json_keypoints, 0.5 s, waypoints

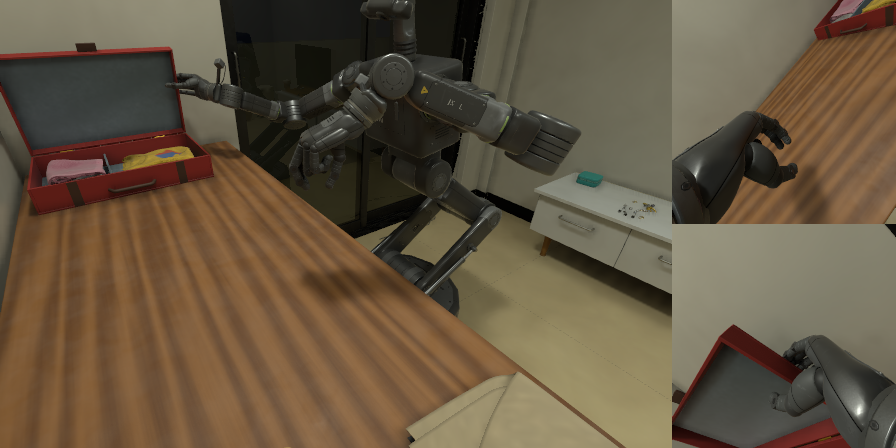R 629 -541 257, 96 -27 4, -27 -95 15, 44, tips 15 17 124, 21 76 125, 4 76 125, -12 77 121, -27 79 110. L 536 325 192, 10 -4 -99, -93 35 -10, 30, tips 15 -24 125, 24 -69 125, 6 -69 125, -10 -40 66, -21 -39 59. Base. Camera 839 884 471, -45 -74 -51, -85 52 0
{"right": {"points": [513.2, -509.0, 252.6, 637.5, -510.8, 252.6, 619.9, -572.0, 262.3], "thumb": [14.8, 16.9, 124.3], "index": [20.9, 76.3, 125.3], "middle": [4.1, 76.4, 125.3], "ring": [-12.4, 76.7, 121.4], "little": [-27.4, 79.1, 109.5]}, "left": {"points": [524.3, 329.3, 311.6, 512.6, 333.6, 189.6, 559.0, 316.4, 194.7], "thumb": [15.3, -24.4, 124.7], "index": [23.7, -69.2, 125.3], "middle": [6.4, -69.1, 125.5], "ring": [-9.7, -40.2, 66.2], "little": [-21.1, -38.7, 59.4]}, "base": [0.0, 0.0, 0.000]}

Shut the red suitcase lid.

{"right": {"points": [505.0, -487.6, 276.1, 628.0, -470.8, 271.2, 620.2, -531.5, 291.7], "thumb": [14.9, 17.0, 124.3], "index": [20.9, 76.7, 125.2], "middle": [4.1, 76.8, 125.3], "ring": [-12.4, 76.8, 121.4], "little": [-27.2, 79.0, 109.5]}, "left": {"points": [524.0, 329.4, 311.8, 512.1, 333.7, 189.8, 559.0, 316.4, 195.0], "index": [24.2, -70.1, 125.7], "ring": [-9.8, -40.4, 65.6], "little": [-20.8, -38.7, 59.4]}}
